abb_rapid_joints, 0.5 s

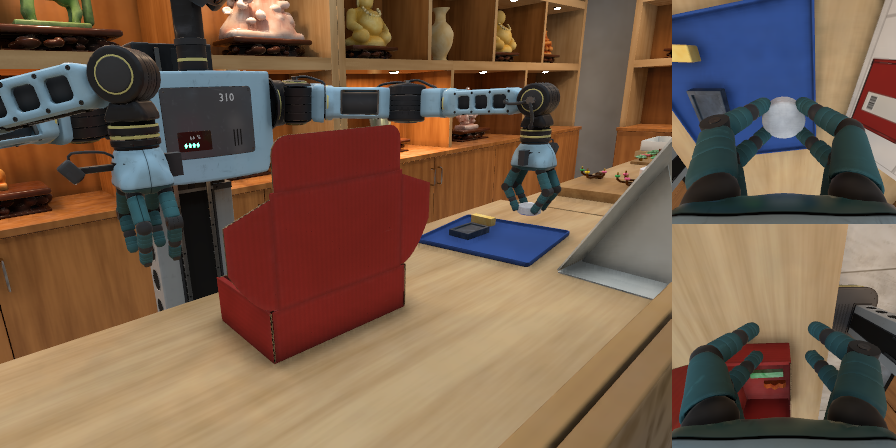R joints 83 58 -73 114 -89 101 55, 432 -225 151, 0 0 -100, -100 0 0, 50, tips 18 -33 131, 19 33 131, -19 33 131, -19 -33 131. L joints 84 58 -81 48 -95 91 -8, 539 532 93, 0 0 -100, 100 2 0, 24, tips 20 19 130, 19 -21 131, -19 -21 131, -19 21 131. Torso joints 615. Base. Camera 1047 -365 342, -77 57 -28, 60 80 -4
T_ROB_R: MoveAbsJ [83.2,58.1,-73.3,114.1,-88.9,101.4,55.3], vmax, fine, tool0;
T_ROB_R: g_MoveTo 50.0;
T_ROB_R: Set_thumb [18.1,-33.2,130.8];
T_ROB_R: Set_index [18.6,32.9,130.9];
T_ROB_R: Set_middle [-18.6,33.0,131.3];
T_ROB_R: Set_ring [-18.6,-33.0,131.3];
T_ROB_L: MoveAbsJ [84.3,57.5,-80.7,48.3,-95.5,90.9,-8.3], vmax, fine, tool0;
T_ROB_L: g_MoveTo 24.3;
T_ROB_L: Set_thumb [19.6,19.3,130.2];
T_ROB_L: Set_index [18.6,-21.2,130.7];
T_ROB_L: Set_middle [-18.6,-21.4,130.7];
T_ROB_L: Set_ring [-18.6,21.1,130.5];
Set_torso [614.8];
Set_base [0.0,0.0,0.0];

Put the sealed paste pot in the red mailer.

T_ROB_R: MoveAbsJ [83.2,58.3,-73.3,114.2,-88.9,101.4,55.3], vmax, fine, tool0;
T_ROB_R: g_MoveTo 50.1;
T_ROB_R: Set_index [18.6,32.6,130.6];
T_ROB_R: Set_middle [-18.6,33.1,131.3];
T_ROB_R: Set_ring [-18.6,-33.5,131.0];
T_ROB_L: MoveAbsJ [85.5,60.3,-81.6,56.8,-94.5,92.3,-2.6], vmax, fine, tool0;
T_ROB_L: g_MoveTo 9.6;
T_ROB_L: Set_thumb [18.8,4.8,124.8];
T_ROB_L: Set_index [18.6,0.9,122.0];
T_ROB_L: Set_middle [-18.6,1.3,121.2];
T_ROB_L: Set_ring [-18.6,-0.5,122.0];
Set_base [0.0,-0.1,0.0];
